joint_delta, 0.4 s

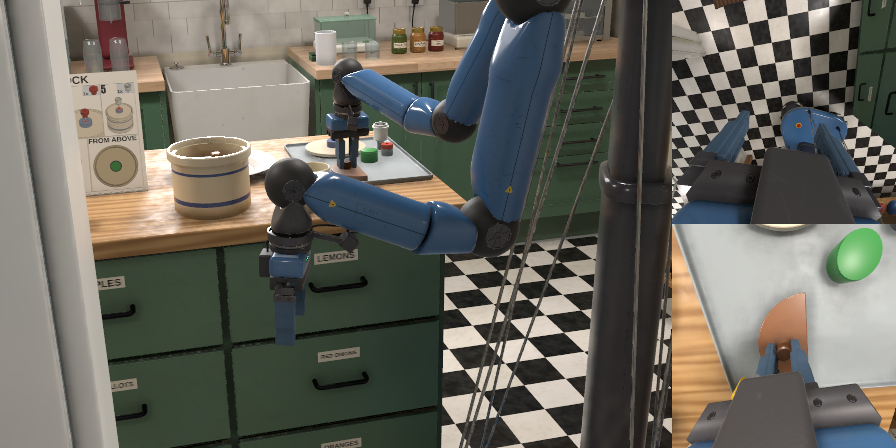R joints 33 21 87 -3 -103 27, 491 -500 37, 5 -9 -99, -88 -48 0, 21. L joints 22 3 111 0 -112 -17, 423 354 32, 4 2 -100, 9 -100 -1, 94. Torso joints 756. Base. Camera 109 1520 638, 19 -92 -35, -98 -19 -3

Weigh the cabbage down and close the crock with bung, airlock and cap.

R498495557498469500479 L502499501501500499500 B500500500
